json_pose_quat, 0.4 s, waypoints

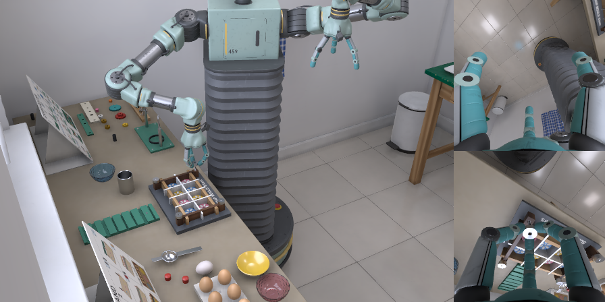R 349 -203 86, 0 0 -100, 91 42 0, 19, tips 0 -17 146, 16 10 146, -15 9 146. L 358 290 505, 0 0 -100, 34 -94 0, 142, tips 0 82 147, 71 -41 147, -71 -41 147. Base. Camera 1908 -127 1200, -83 3 -56, 4 100 -1
{"right": {"position": [0.349, -0.203, 0.086], "rotation": [0.001, 0.537, 0.844, -0.001], "gripper": 0.019, "thumb": [0.000, -0.017, 0.146], "index": [0.016, 0.010, 0.146], "middle": [-0.015, 0.009, 0.146]}, "left": {"position": [0.358, 0.290, 0.505], "rotation": [0.000, -0.985, -0.172, 0.001], "gripper": 0.142, "thumb": [0.000, 0.082, 0.147], "index": [0.071, -0.041, 0.147], "middle": [-0.071, -0.041, 0.147]}, "base": [0.000, 0.000, 0.000]}

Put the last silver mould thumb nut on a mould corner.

{"right": {"position": [0.348, -0.204, 0.085], "rotation": [0.000, 0.538, 0.843, 0.000], "gripper": 0.004, "thumb": [0.000, -0.009, 0.142], "index": [0.006, 0.003, 0.141], "middle": [-0.006, 0.004, 0.141]}, "left": {"position": [0.358, 0.289, 0.506]}}
